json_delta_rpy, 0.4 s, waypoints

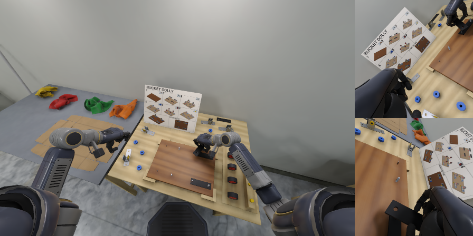R 459 -144 76, -2 3 -100, 67 74 1, 16, tips 17 25 107, 17 67 108, 6 45 63, -10 43 57, -22 42 51. L 400 280 220, 0 0 -100, -82 57 0, 27, tips 16 -18 106, 16 -76 108, 6 -44 74, -10 -40 66, -21 -39 59. Base. Head 0 49. Camera 111 1 758, 66 0 -75, 0 -100 0

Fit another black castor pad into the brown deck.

{"right": {"position": {"x": -27.8, "y": 45.5, "z": 0.6}, "rotation": {"roll": 0.2, "pitch": 0.5, "yaw": 25.5}, "grip": 0.01, "thumb": {"thumb_x": 0.2, "thumb_y": 12.0, "thumb_z": -5.2}, "index": {"index_x": 2.2, "index_y": -13.0, "index_z": -6.0}, "middle": {"middle_x": 0.0, "middle_y": 0.1, "middle_z": 0.6}, "ring": {"ring_x": -0.1, "ring_y": -0.7, "ring_z": 0.5}, "little": {"little_x": 0.7, "little_y": -0.8, "little_z": 0.8}}, "left": {"position": {"x": 0.0, "y": 0.1, "z": 0.0}, "grip": 0.29, "thumb": {"thumb_x": -0.1, "thumb_y": 0.2, "thumb_z": -0.1}, "index": {"index_x": -0.2, "index_y": 0.0, "index_z": -0.1}, "middle": {"middle_x": 0.0, "middle_y": 0.0, "middle_z": 0.1}, "ring": {"ring_x": 0.0, "ring_y": 0.0, "ring_z": 0.1}, "little": {"little_x": 0.4, "little_y": 0.2, "little_z": -0.3}}, "base": {"forward": -0.2, "left": 0.0, "turn_left": 0.0}, "head": {"pan": -0.1, "tilt": -0.1}}
